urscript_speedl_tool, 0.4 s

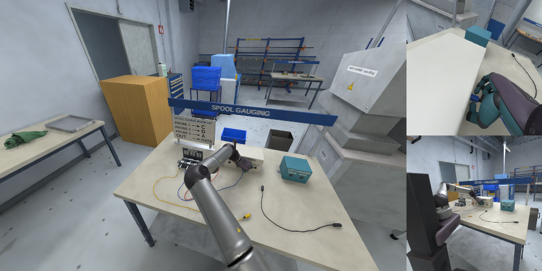R 279 704 656, 10 95 28, 95 0 -32, 12, tips 17 28 107, 18 65 108, 6 44 65, -10 42 57, -22 40 51. Base. Camera 746, 0 55 83, 100 0 0

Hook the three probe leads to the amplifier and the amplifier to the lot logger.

speedl(in_tool([-0.083, 0.006, -0.103, -0.05, 0.00, 0.16]), a=5)
rq_move(213)
set_thumb([0.000, -0.006, 0.000])
set_index([0.000, 0.004, 0.001])
set_middle([0.000, 0.001, 0.012])
set_ring([0.000, -0.003, 0.009])
set_little([0.002, -0.002, 0.012])
set_base([0.000, 0.000, 0.000])
